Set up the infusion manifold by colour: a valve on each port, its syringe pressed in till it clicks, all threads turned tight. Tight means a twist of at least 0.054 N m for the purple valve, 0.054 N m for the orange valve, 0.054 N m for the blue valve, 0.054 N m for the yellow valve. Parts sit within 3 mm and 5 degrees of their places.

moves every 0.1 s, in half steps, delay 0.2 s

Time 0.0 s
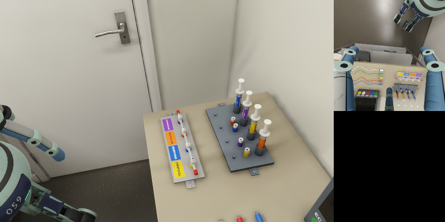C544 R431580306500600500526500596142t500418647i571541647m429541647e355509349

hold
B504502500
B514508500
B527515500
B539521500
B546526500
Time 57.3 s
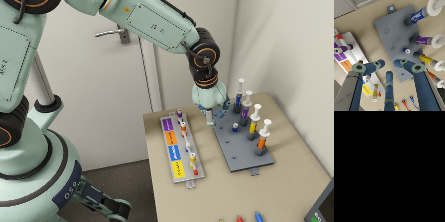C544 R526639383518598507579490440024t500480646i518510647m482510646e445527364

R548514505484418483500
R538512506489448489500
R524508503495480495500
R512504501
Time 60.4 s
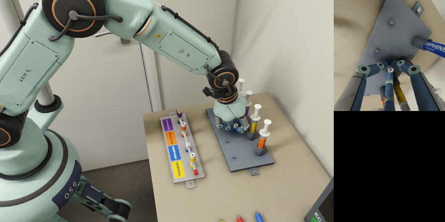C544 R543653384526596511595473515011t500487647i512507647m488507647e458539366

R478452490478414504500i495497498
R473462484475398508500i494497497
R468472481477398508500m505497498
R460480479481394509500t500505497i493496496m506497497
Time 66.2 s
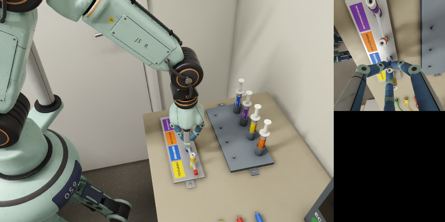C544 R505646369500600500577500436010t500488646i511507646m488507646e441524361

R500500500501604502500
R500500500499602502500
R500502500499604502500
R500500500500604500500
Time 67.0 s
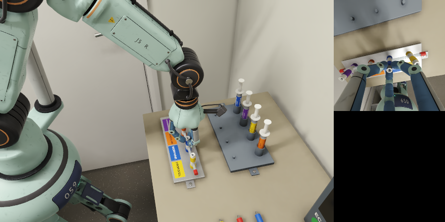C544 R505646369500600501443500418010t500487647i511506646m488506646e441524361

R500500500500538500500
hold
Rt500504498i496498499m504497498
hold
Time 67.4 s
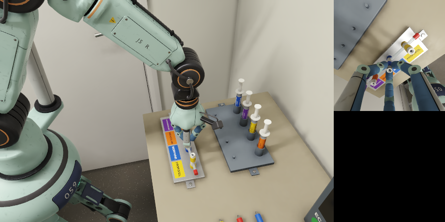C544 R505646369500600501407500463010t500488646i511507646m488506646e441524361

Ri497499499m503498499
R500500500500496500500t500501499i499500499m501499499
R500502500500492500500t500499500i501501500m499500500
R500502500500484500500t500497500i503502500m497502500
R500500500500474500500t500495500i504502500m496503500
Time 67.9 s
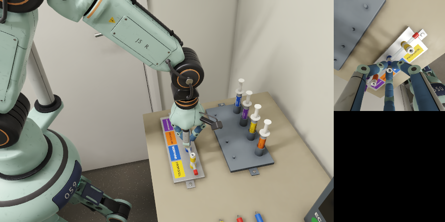C544 R505646369500600501407500463011t500487647i511507647m488507647e441524361

R500500500500456500500t500496500
R500500500501440498500t500497500m498501500
R500500500501420498500i502501500
R498500499500402500500
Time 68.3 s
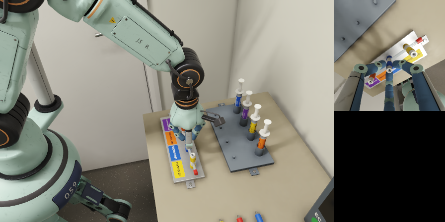C544 R505646369499600500417500444019t500482647i515509646m484509646e441524361

R498500499500394500500i501500500
R500502500500394500500
R500502500500394500500
R498500499501394498500
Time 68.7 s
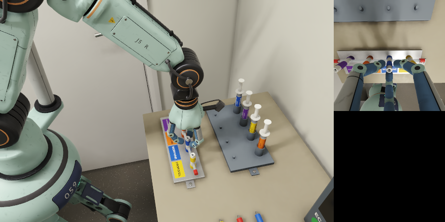C544 R505646369500600500473500404022t500481647i516510647m484509647e441524361

R498500499501394498500
R501500498500394500500
R501502498500394500500
R501500498500394500500
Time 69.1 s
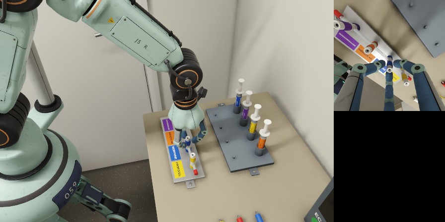C544 R504646369500600500542500409022t500481647i516509647m484509647e441524361

R500500500500392500500
R500500500500394500500
R500502500500394500500
R501500498501392498500
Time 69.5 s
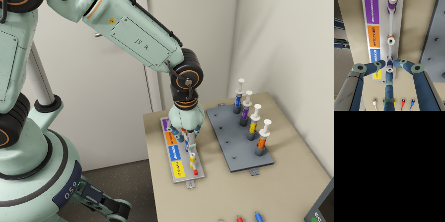C544 R504646368500600500597500478022t500481647i516509647m484509647e441524361

R502500499501392498500
R502500501500394500500
R501502502500396500500
R500502500500394500500
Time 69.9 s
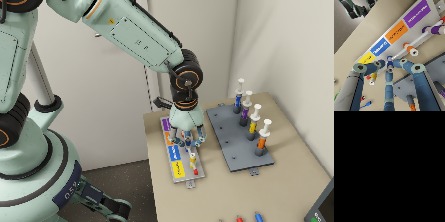C544 R505647368500600501583499556022t500481647i516509647m484509647e441524360

R500500500500394500500
R500500500501396498500
R500500500501412498500
R500500500500432500500
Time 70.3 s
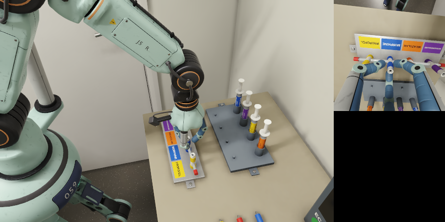C544 R505647368499600501517499599022t500481647i516509647m484509647e442525360

R502500501500460500500
hold
hold
hold
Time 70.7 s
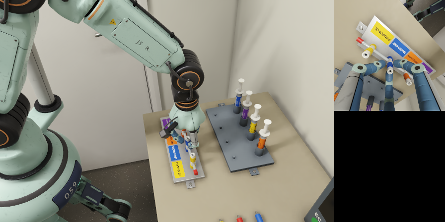C544 R505647368500600501468499595022t500481647i516509647m484509647e442525360

R500500500500504500500t500505500i496498500m504498500
R500500500500506500500
R500500500500508500500t500505500i496498500m504498500
R500500500500514500500t500505500i496497500m505498500
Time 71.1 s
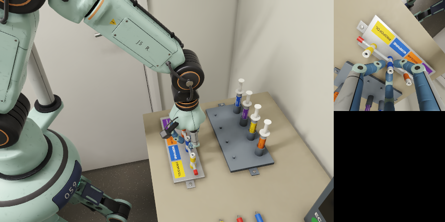C544 R505647368500600501467499594020t500482647i516509647m484509647e442525360

R500500500500534500500t500505500i499500500m505498500
R500500500500558500500t500505500m500500499
R498502499499582502500t500503498i494498497m504497497
R498502499499598502500t500506496i488494494m509494494
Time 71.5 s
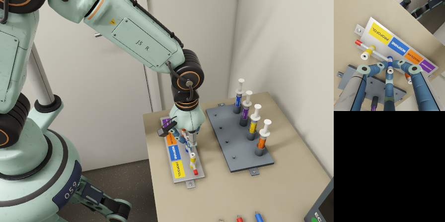C544 R505647368500600501481499598011t500488647i513507647m488507647e442524360

R499500502499606502500t500510494i484491491m515491492
R500500500500608500500
R500500500500608500500i485493492
R500500500500608500500m513493493
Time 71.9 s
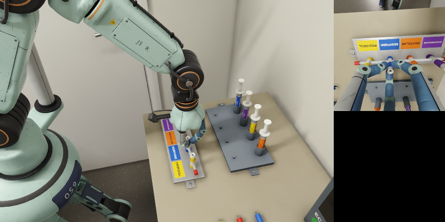C544 R505647368499600501549500587009t500489646i513506647m489506646e442525360

R500500500499608502500i484494492
R500500500499608502500
R500500500500610500500
R500500500500610500500
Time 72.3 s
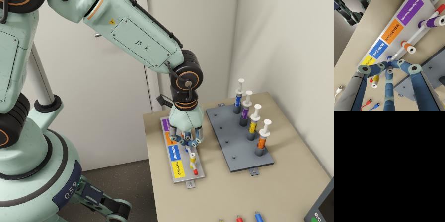C544 R504647368500600500597500523009t500489646i513506647m490506646e442525361

R502500501500608500500
R502500499500608500500
R501500498500608500500
R501500498499608502500
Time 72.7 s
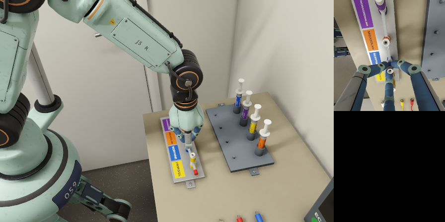C544 R504647369500600501583501444009t500489646i513506647m489505646e441524361

R501500498499608502500
R501500498500610500500
R501500498500608500500
R501500498500608500500t500511494i484496492
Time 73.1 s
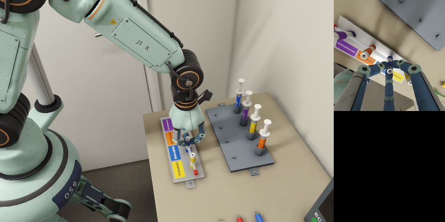C544 R504647369499600501515501401009t500489647i513505647m489505646e442525361

R501500496499608502500
R501500496499606502500i482499492m511491493
R501500496500590500500
R501500496500570500500m509489493
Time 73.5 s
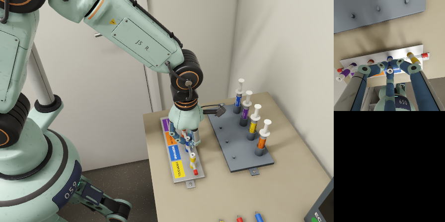C544 R505647369500600501438500422009t500489646i514503646m491508646e442525361

R499500496499540502500i481501492m508486493
Rt501510494i482503492
Rt501510494i482504493m509484492
hold
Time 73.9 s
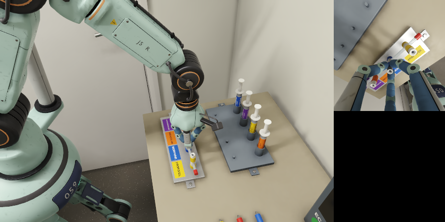C544 R505647369500600501407500463008t500489646i512501646m491510647e442525361

R499500498500498500500t501508496i488500495m509491494
R499498498500492500500t500503499i495501499m502496499
R499496498500486500500t500499500i501501500m499501500
R498484499t500497500i503502500m497501500
R498468499498488499500t500495499i504503499m496502499
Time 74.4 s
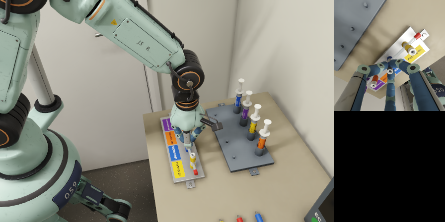C544 R505647369500600501408500462009t500489646i513501646m491510647e442525361

R503446503498462499500t500487500i510509500m488504500
R511434507500432500500i508509500m489503500
R522434512500412500500i506508501m492501500
R530442519500404500500t500498500i502504501
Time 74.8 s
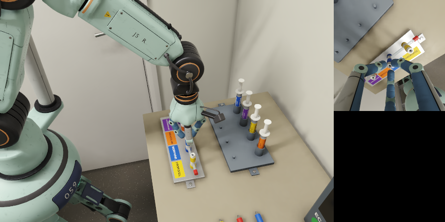C544 R505640369500600500415500447021t500482646i517505646m486512646e438522361

R541450526500400500500
R547460532500400500500i500501500
R551468533500400500500
R555474534500400500500
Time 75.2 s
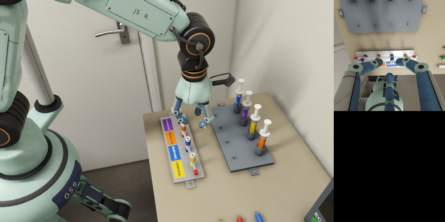C544 R512627373500600500471500404036t500474646i523512647m478513646e437521362

R557478534501398498500
R557480534501398498500
R557484532500400500500
R562488532500400500500
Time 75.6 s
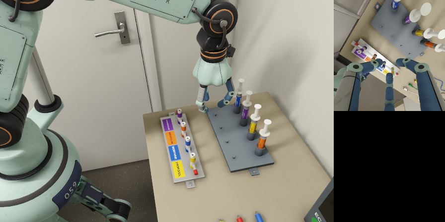C544 R524621380500600500546500411036t500474646i523513646m478513646e444526365

R565492528500400500500
R563496526499404498500
R564502522499416498500
R562506517500436500500
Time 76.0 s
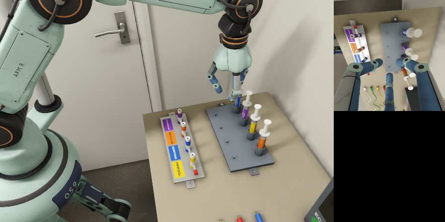C544 R535618387500600500591500459036t500474646i523513646m478513646e454535369

R547506511500464500500
R526504505501488498500
R512502501
R506502500
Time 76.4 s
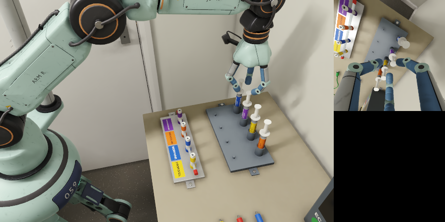C544 R550619391500600499599500515036t500474646i523513646m478513646e465548373

hold
R502500501
hold
hold
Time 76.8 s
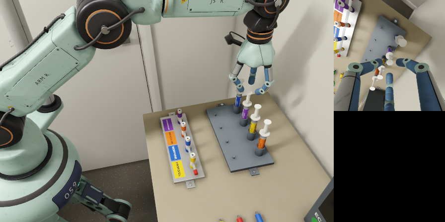C544 R551619391501600499599500516036t500474646i523513646m478513646e466551374

hold
R500522500
R500546500
R500564500
R502572501t500505500i496498500m504497500
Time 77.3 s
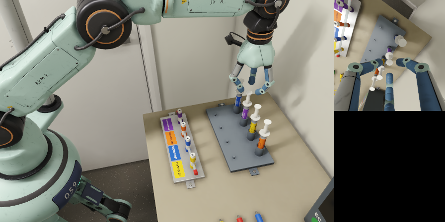C544 R552621391501600499599499516036t500474646i523513646m478513646e466551374

R500568500
R500554500t500505500i496498500
R500536500t500505500i496498500m504498500
R500522500t500505500i496498500m504498500
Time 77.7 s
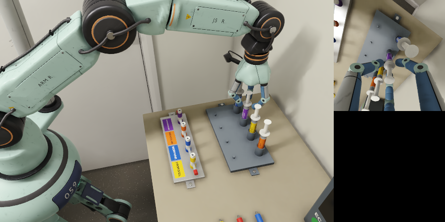C544 R552635391500600499599500516030t500478646i520512647m480511647e468554374

R500510500t500505500i496498500m504498500
Rt500505500i496497500m504497500
Rt500505500i496497500m504497500
Rt500505500i496497500m504497500
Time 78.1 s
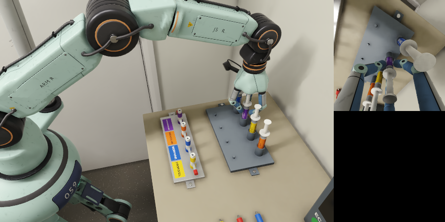C544 R552641391501600499599500516019t500484646i516509647m484509647e469555374

R500496500t500499500i500500499m502499500
R500478500t500508496i489494494m510494494
R500456500t500516491i480488487m520489487
R493434502t500519489i477487484m522488484
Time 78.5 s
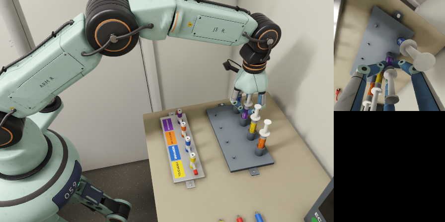C544 R552641391501600499599499516014t500486647i514508647m487507647e469555374

R487424503t500515492i482489489m518490489
R471430507t500514492i482489489
R451448513
R428466520
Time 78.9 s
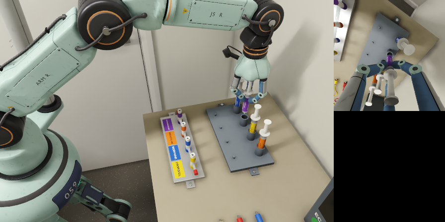C544 R550627392501600499599499516011t500488646i512508646m488507646e466550374

R411480523t500515492i481488488m519489488
R403492521
R402500519t500517490i479487485m521488485
R399504512t500519489i476485483m523487483
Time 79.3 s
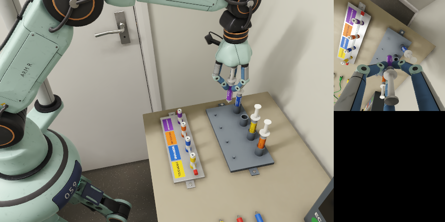C544 R536619396501600499599499516011t500488646i512508646m488507646e453535373

R399504503t500520488i475485482m524486482
R409502498
R421502495
R446504493
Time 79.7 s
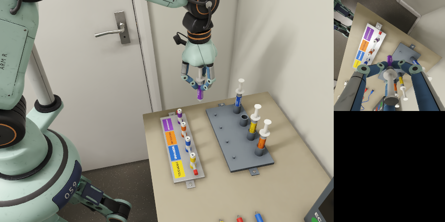C544 R514620399502600499599499516010t500488646i512507646m489506646e438523370

R472502496t500517490i478486485m521488485
R488502499t500515491i481488487m519489487
R494500498t500514492i483489489m517490489
hold
